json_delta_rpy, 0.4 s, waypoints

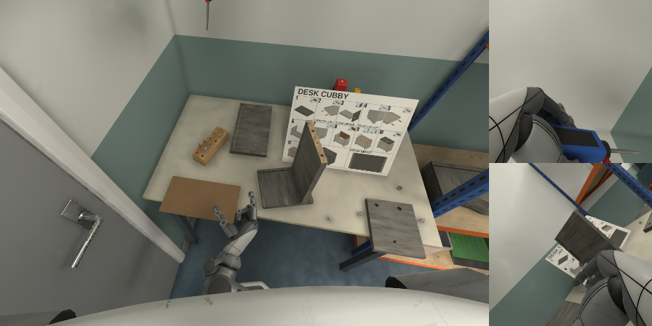R 404 -1 965, 97 25 -4, 25 -96 9, 66, tips 9 -6 134, 17 106 135, 7 47 80, -11 43 71. L 809 14 1397, 27 60 -75, -96 21 -18, 35, tips 14 -24 133, 24 -75 136, 6 -75 136, -12 -72 131. Base. Head -5 56. Camera 126 -6 1584, 56 -5 -83, -9 -100 0

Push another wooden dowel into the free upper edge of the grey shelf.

{"right": {"position": {"x": 34.3, "y": 15.1, "z": 35.6}, "rotation": {"roll": -13.4, "pitch": -1.0, "yaw": 11.3}, "grip": 0.42, "thumb": {"thumb_x": 3.0, "thumb_y": 15.4, "thumb_z": 0.3}, "index": {"index_x": -0.1, "index_y": -17.3, "index_z": 0.2}, "middle": {"middle_x": 0.0, "middle_y": 0.0, "middle_z": -0.1}, "ring": {"ring_x": 0.0, "ring_y": 0.0, "ring_z": -0.1}}, "left": {"position": {"x": 0.2, "y": -1.2, "z": 0.6}, "rotation": {"roll": 0.1, "pitch": 0.0, "yaw": 0.0}, "grip": 0.20, "thumb": {"thumb_x": 12.0, "thumb_y": -59.0, "thumb_z": -34.0}, "index": {"index_x": -2.6, "index_y": 37.4, "index_z": -16.0}, "middle": {"middle_x": 0.0, "middle_y": 19.0, "middle_z": -6.0}, "ring": {"ring_x": 0.5, "ring_y": 8.6, "ring_z": -3.0}}, "base": {"forward": -0.2, "left": -0.1, "turn_left": 0.0}}
